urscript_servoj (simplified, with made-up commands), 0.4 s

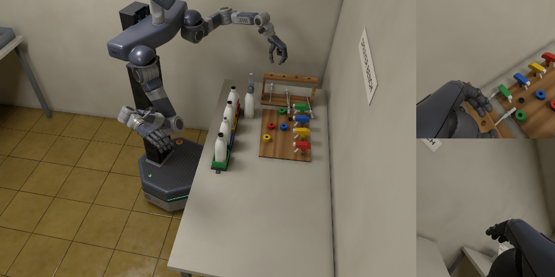R joints 19 31 65 121 51 -93 -51, 381 -498 310, 74 -20 -65, 62 -17 76, 96, tips 15 -12 123, 21 106 124, 4 106 125, -13 107 122, -28 104 102. L joints 77 86 -74 94 85 -64 29, 529 348 286, 7 -28 -96, -99 -13 -3, 27, tips 15 -26 124, 23 -68 125, 6 -67 125, -10 -40 66, -21 -39 59. Torso joints 538. Base. Camera 1036 -1242 1331, -37 61 -71, 87 50 -3
right: servoj([0.3343, 0.5377, 1.1359, 2.1136, 0.8957, -1.6149, -0.8918])
right: rq_move(0)
right: set_thumb([0.015, -0.012, 0.123])
right: set_index([0.021, 0.106, 0.124])
right: set_middle([0.004, 0.106, 0.125])
right: set_ring([-0.013, 0.107, 0.122])
right: set_little([-0.028, 0.104, 0.102])
left: servoj([1.3497, 1.5082, -1.2990, 1.6484, 1.4833, -1.1126, 0.5106])
left: rq_move(183)
left: set_thumb([0.015, -0.026, 0.124])
left: set_index([0.023, -0.068, 0.125])
left: set_middle([0.006, -0.067, 0.125])
left: set_ring([-0.010, -0.040, 0.066])
left: set_little([-0.021, -0.039, 0.059])
set_torso([0.538])
set_base([0.000, 0.000, 0.0000])

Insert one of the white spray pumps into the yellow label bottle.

left: servoj([1.3582, 1.3915, -1.3480, 1.4097, 1.4500, -1.0222, 0.4209])
left: set_ring([-0.010, -0.040, 0.065])
set_base([0.000, 0.000, 0.0001])
